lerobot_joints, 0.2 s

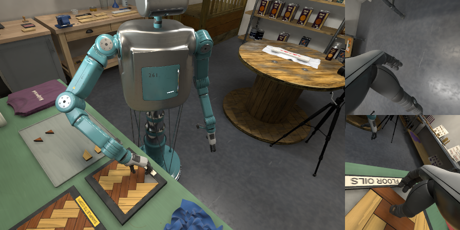R joints 39 43 -62 87 82 -49 -51, 423 -177 851, 0 0 -100, 25 97 0, 46, tips 15 17 125, 24 80 126, 6 76 125. L joints -15 14 0 55 1 -20 -1, 152 391 576, -34 24 -91, -94 -1 34, 96, tips 15 12 123, 21 -106 124, 4 -106 125. Torso joints 415. Base. Camera 945 -236 1680, -70 27 -66, 30 95 7
{"right_j1.pos": 38.9, "right_j2.pos": 43.3, "right_j3.pos": -61.5, "right_j4.pos": 86.9, "right_j5.pos": 82.3, "right_j6.pos": -48.7, "right_j7.pos": -51.3, "right_grip.pos": 48, "right_thumb_x.pos": 15.1, "right_thumb_y.pos": 16.5, "right_thumb_z.pos": 124.7, "right_index_x.pos": 24.1, "right_index_y.pos": 79.6, "right_index_z.pos": 126.1, "right_middle_x.pos": 6.4, "right_middle_y.pos": 76.0, "right_middle_z.pos": 125.4, "left_j1.pos": -15.1, "left_j2.pos": 14.1, "left_j3.pos": 0.0, "left_j4.pos": 55.0, "left_j5.pos": 0.6, "left_j6.pos": -19.8, "left_j7.pos": -0.5, "left_grip.pos": 100, "left_thumb_x.pos": 15.2, "left_thumb_y.pos": 12.0, "left_thumb_z.pos": 123.1, "left_index_x.pos": 21.2, "left_index_y.pos": -105.7, "left_index_z.pos": 124.2, "left_middle_x.pos": 4.1, "left_middle_y.pos": -106.2, "left_middle_z.pos": 125.3, "t1.pos": 414.6, "forward.pos": 0.0, "left.pos": 0.0, "turn_left.pos": 0.0}

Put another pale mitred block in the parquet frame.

{"right_j1.pos": 38.9, "right_j2.pos": 43.2, "right_j3.pos": -61.6, "right_j4.pos": 86.9, "right_j5.pos": 82.3, "right_j6.pos": -48.7, "right_j7.pos": -51.3, "right_grip.pos": 47, "right_thumb_x.pos": 15.0, "right_thumb_y.pos": 16.7, "right_thumb_z.pos": 124.7, "right_index_x.pos": 24.3, "right_index_y.pos": 77.7, "right_index_z.pos": 126.1, "right_middle_x.pos": 6.4, "right_middle_y.pos": 77.2, "right_middle_z.pos": 125.5, "left_j1.pos": -15.1, "left_j2.pos": 14.0, "left_j3.pos": 0.0, "left_j4.pos": 55.0, "left_j5.pos": 0.5, "left_j6.pos": -19.8, "left_j7.pos": -0.5, "left_grip.pos": 100, "left_thumb_x.pos": 15.2, "left_thumb_y.pos": 12.0, "left_thumb_z.pos": 123.1, "left_index_x.pos": 21.2, "left_index_y.pos": -105.7, "left_index_z.pos": 124.2, "left_middle_x.pos": 4.1, "left_middle_y.pos": -106.2, "left_middle_z.pos": 125.3, "t1.pos": 414.6, "forward.pos": 0.1, "left.pos": 0.1, "turn_left.pos": 0.0}
